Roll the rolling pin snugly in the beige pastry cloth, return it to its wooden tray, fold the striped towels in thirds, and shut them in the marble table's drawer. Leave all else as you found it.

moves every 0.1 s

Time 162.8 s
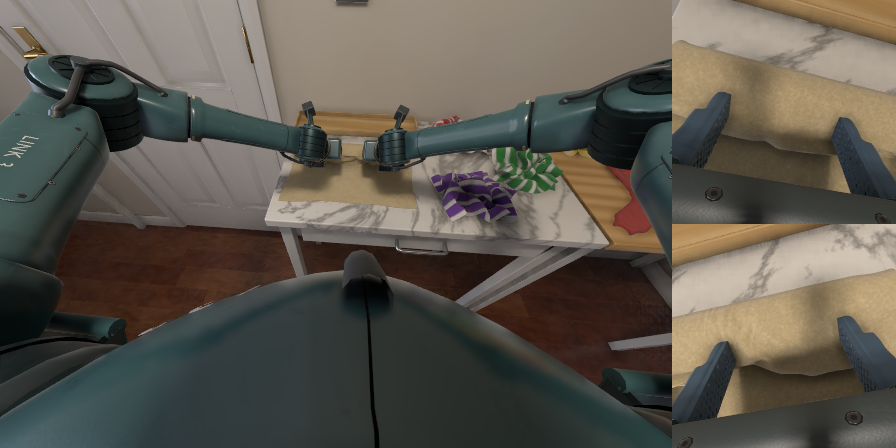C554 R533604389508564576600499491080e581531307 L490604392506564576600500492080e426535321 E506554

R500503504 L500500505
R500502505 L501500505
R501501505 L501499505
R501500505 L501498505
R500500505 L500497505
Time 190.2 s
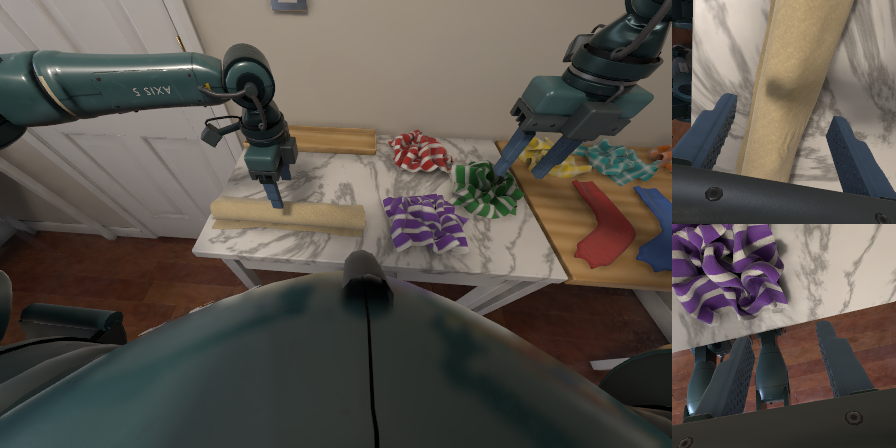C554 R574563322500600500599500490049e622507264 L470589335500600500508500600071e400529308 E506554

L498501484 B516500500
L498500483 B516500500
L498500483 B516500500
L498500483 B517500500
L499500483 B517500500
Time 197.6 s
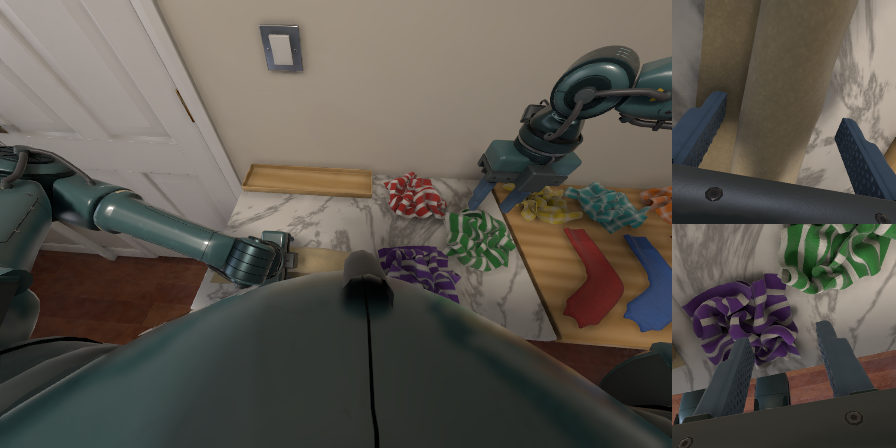C554 R574585322500600500599500490049e623514268 L469628316504588547507453588083e397554305 E506554

L500503499500500500494
L500504499
L500504500500500500494
L500505499
L499504500500500500494
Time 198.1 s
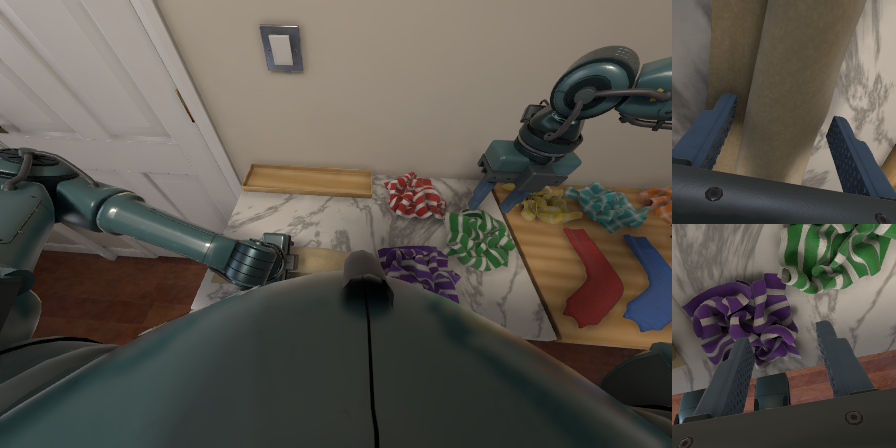C554 R574585322500600500599500490049e623514268 L469629316504588547507453588071e398555305 E506554

hold
L499503501
L499503501501499500497
L499503501501499500490
L500502501501500500503
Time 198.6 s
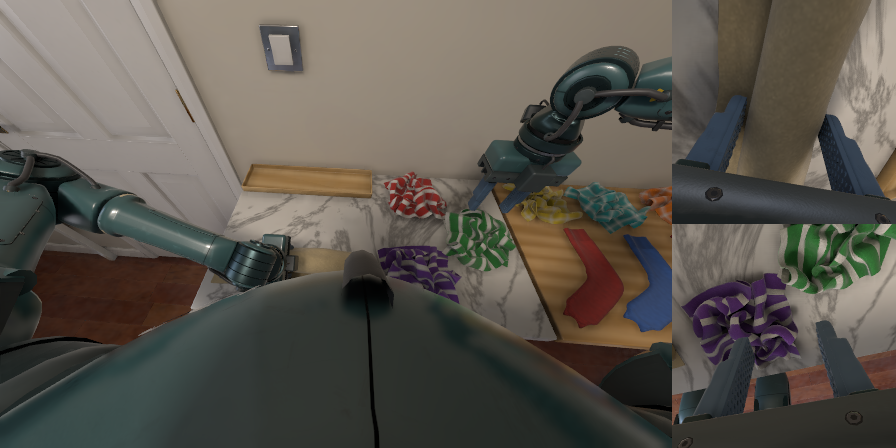C554 R574585322500600500599500490049e623514268 L469630316504588547507453588054e398555305 E506554

hold
L500501501500500500492
L499503499499500500492
hold
L499501500501500500492
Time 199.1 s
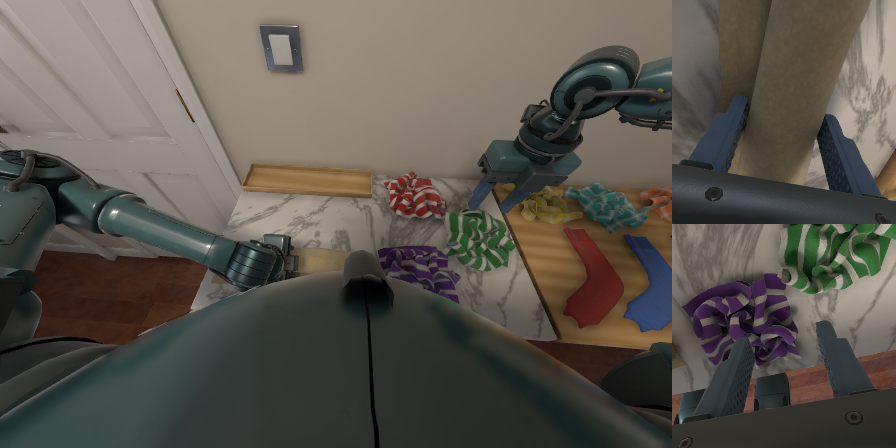C554 R574585322500600500599500490049e623514268 L469630316504588546507453588055e398555305 E506554

hold
L500500500500500500492
hold
hold
L500500501500500500492
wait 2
L500496502500500500517
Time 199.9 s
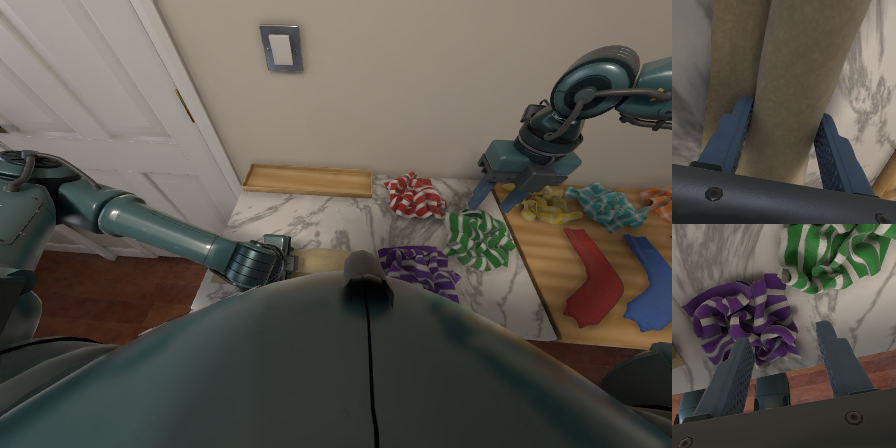C554 R574585322500600500599500490049e623514268 L469631316504588547507453588047e398555305 E506554

L500493504
L501491506
L501490505
L501491507
L501493509
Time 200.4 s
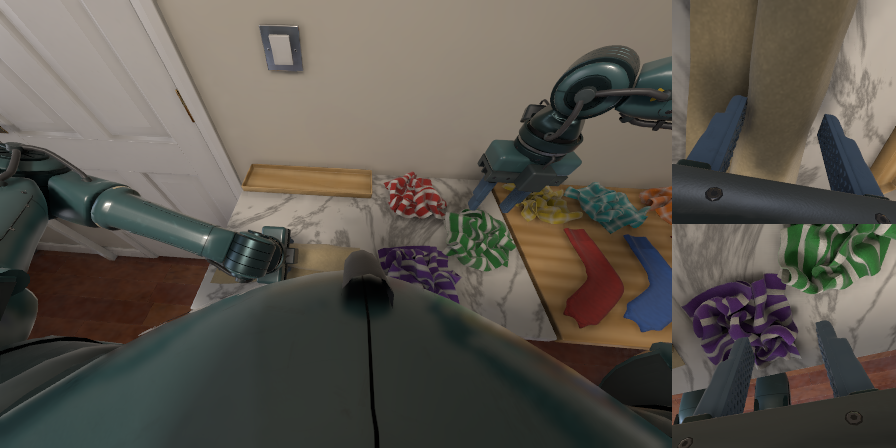C554 R574585322500600500599500490049e623514268 L469627318504588547507453588056e397552305 E506554

L501496513
L502497516
L502498519499500500500
L503500521e505492505
L503500522499500500500
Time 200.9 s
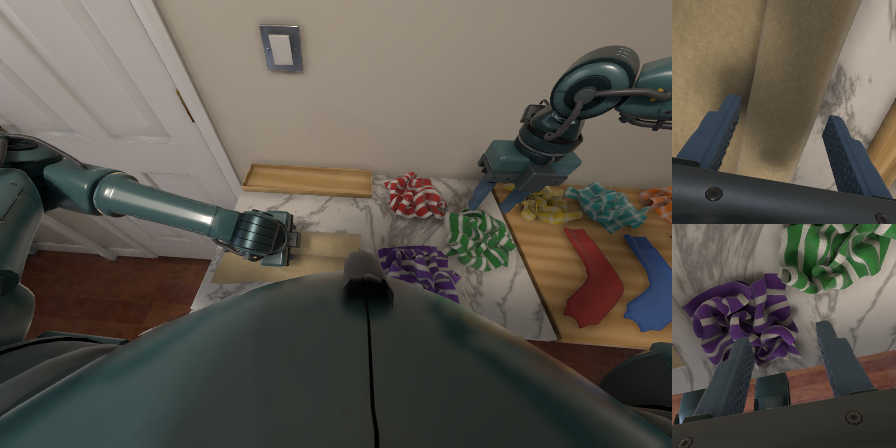C554 R574585322500600500599500490049e623514268 L470625326504589546507454589064e398549306 E506554

L502500522
L502500522499500500500
L503500522
L503500523499500500500
L502500521
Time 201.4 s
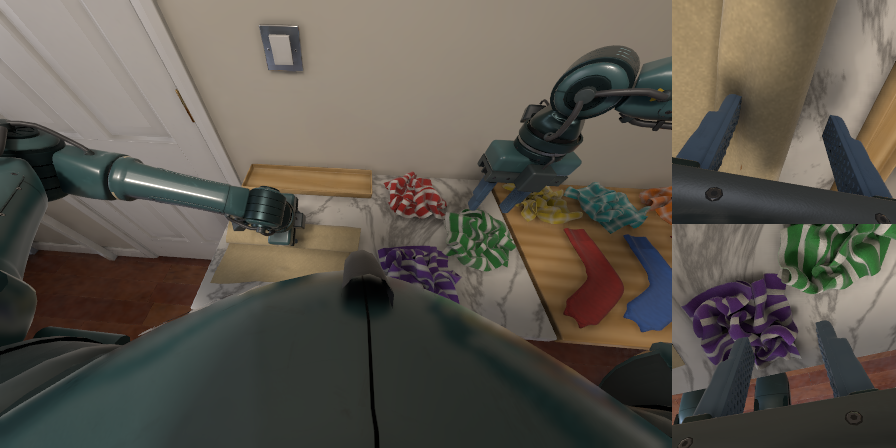C554 R574585322500600500599500490049e623514268 L471625339504590544507456589064e400547309 E506554

L501499513
hold
L500500500
hold
hold
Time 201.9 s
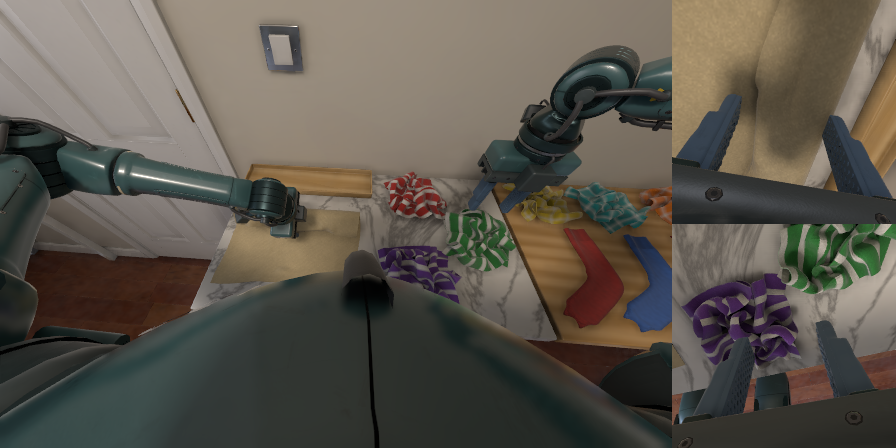C554 R574585322500600500599500490049e623514268 L471625343504590544507456590064e401547309 E506554

hold
hold
hold
hold
hold
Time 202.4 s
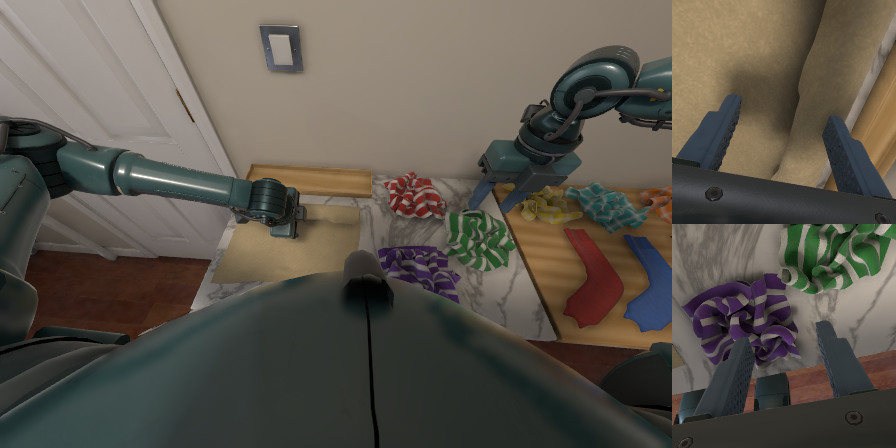C554 R574585322500600500599500490049e623514268 L471625343504590544507456590064e401547309 E506554

hold
hold
L500493500
L500486500
L500483502
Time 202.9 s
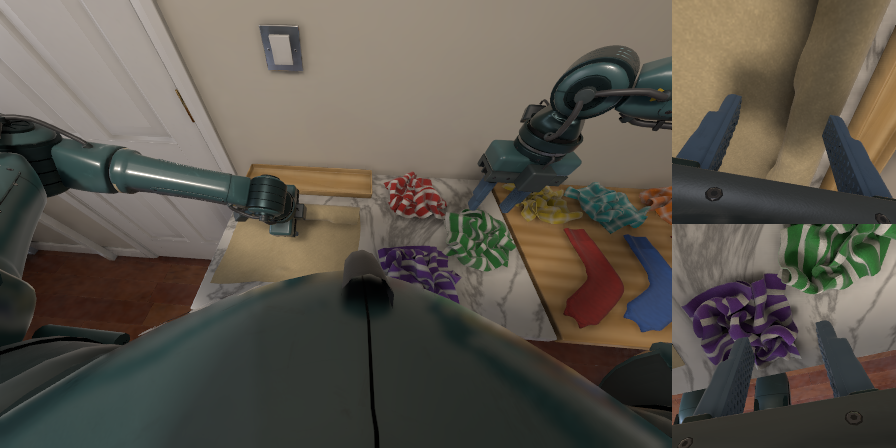C554 R574585322500600500599500490049e623514268 L471622343504590544507456589064e400545309 E506554

L500486504499500501500
L500491507493500501500
L501496509487500501503e508488506
L501498512484500501500
L502500513484501501500
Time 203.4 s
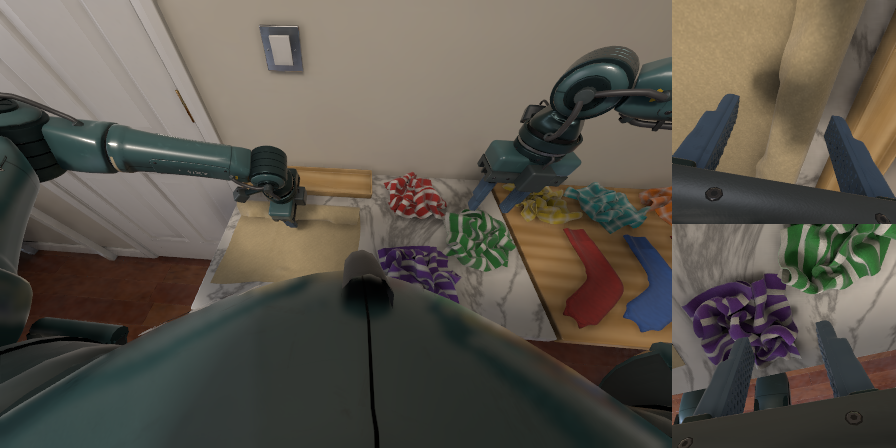C554 R574585322500600500599500490049e623514268 L471618346502596529507471595067e402540311 E506554

L502500514484501501500
L502500514484500502500
L501500513484500502500
L501500513484500501503
L501500513484500501500
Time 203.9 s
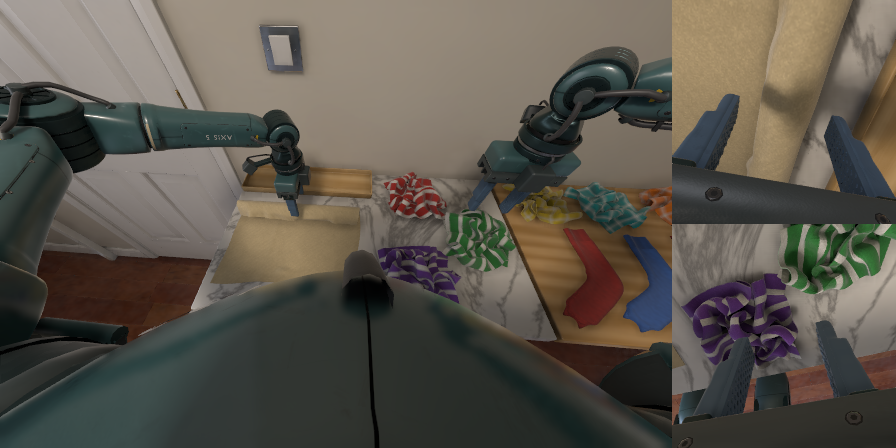C554 R574585322500600500599500490049e623514268 L472618354500600500508500600068e412541316 E506554

L502500514484500502504
L502500514484500502500
L501499513486500501500
L500499508491500500500
hold
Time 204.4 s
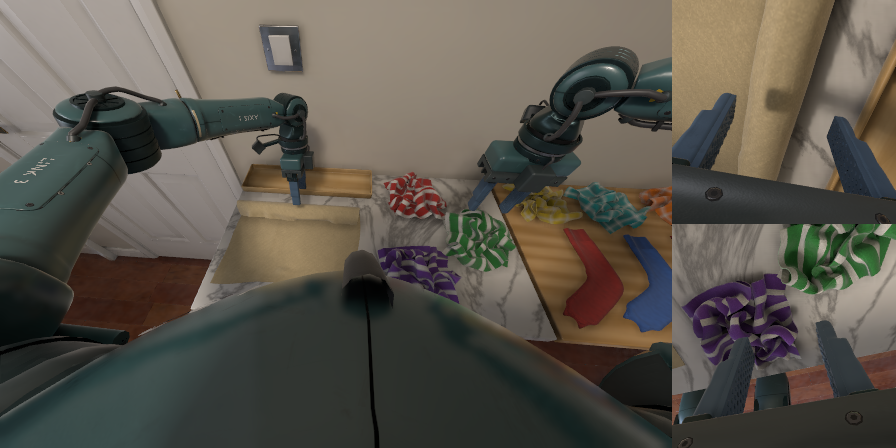C554 R574585322500600500599500490049e623514268 L473618360498597474508526596072e426545320 E506554

hold
L500500500
L500501500501500501503
L500508496
L499515491500500500500
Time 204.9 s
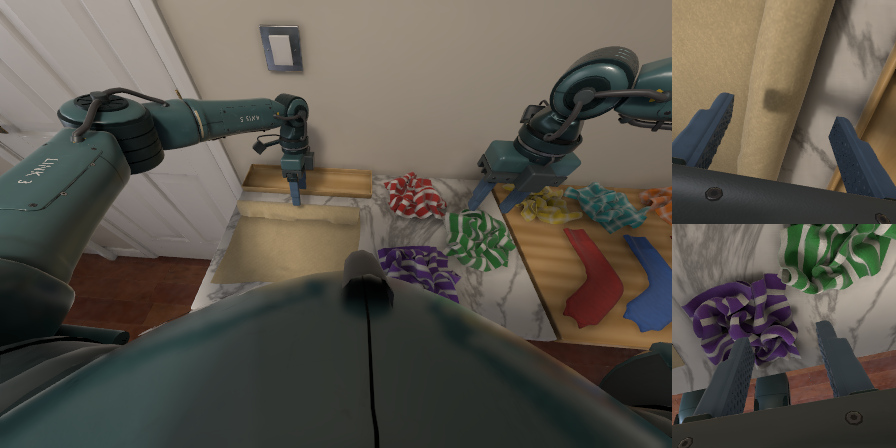C554 R574585322500600500599500490049e623514268 L473619359497597474508526596075e426545320 E506554

L498519489
L498518489
L500516492
L500513495
L500512497
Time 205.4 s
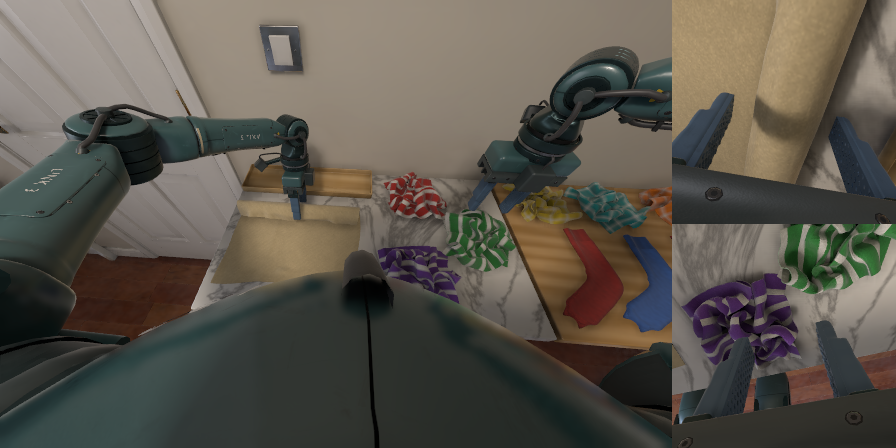C554 R574585322500600500599500490049e623514268 L473627355498597474508526596075e424549319 E506554

L500510498500500500492
L500506499
L500503500
L500501501500500500494
L500500502
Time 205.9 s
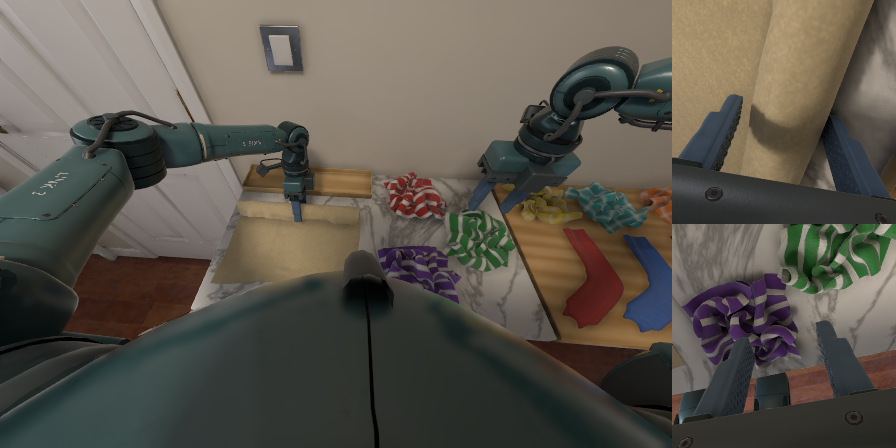C554 R574585322500600500599500490049e623514268 L472631354498597474508526596061e425551319 E506554

L500500502500500500493
hold
hold
L500500501
hold
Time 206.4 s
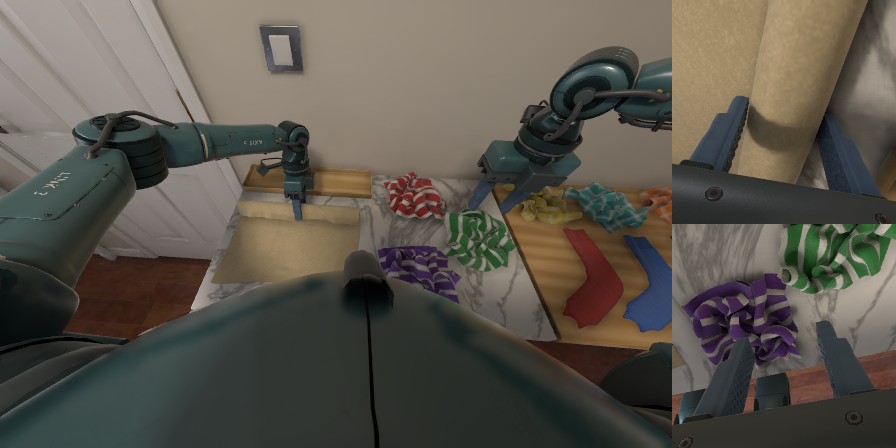C554 R574585322500600500599500490049e623514268 L472631355498597474508526596054e425551319 E506554

hold
L500500499500500500495
hold
L500500500500500500495
L500500501500500500495
